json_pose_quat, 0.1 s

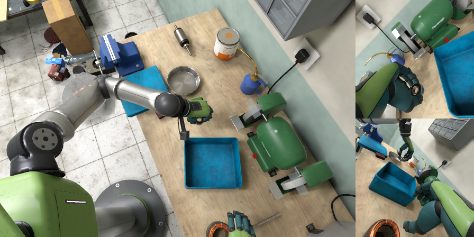R 518 -119 161, 12 32 -94, 34 87 35, 62, tips 15 8 124, 21 85 126, 4 86 125, -12 86 122, -28 88 110. L 534 261 136, 4 1 -100, -100 -6 -4, 27, tips 15 -26 124, 21 -68 125, 4 -70 126, -12 -62 121, -28 -65 109. Camera 380 -16 953, 9 35 -93, 97 -25 -1
{"right": {"position": [0.518, -0.119, 0.161], "rotation": [0.029, 0.181, 0.968, 0.173], "gripper": 0.062, "thumb": [0.015, 0.008, 0.124], "index": [0.021, 0.085, 0.126], "middle": [0.004, 0.086, 0.125], "ring": [-0.012, 0.086, 0.122], "little": [-0.028, 0.088, 0.110]}, "left": {"position": [0.534, 0.261, 0.136], "rotation": [0.016, -0.729, 0.684, -0.013], "gripper": 0.027, "thumb": [0.015, -0.026, 0.124], "index": [0.021, -0.068, 0.125], "middle": [0.004, -0.070, 0.126], "ring": [-0.012, -0.062, 0.121], "little": [-0.028, -0.065, 0.109]}}

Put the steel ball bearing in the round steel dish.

{"right": {"position": [0.518, -0.118, 0.161], "rotation": [0.030, 0.181, 0.968, 0.173], "gripper": 0.063, "index": [0.021, 0.086, 0.126]}, "left": {"position": [0.534, 0.312, 0.127], "rotation": [0.016, -0.751, 0.660, -0.013], "gripper": 0.013, "thumb": [0.019, -0.066, 0.106], "index": [0.020, -0.043, 0.116], "middle": [0.005, -0.053, 0.120]}}
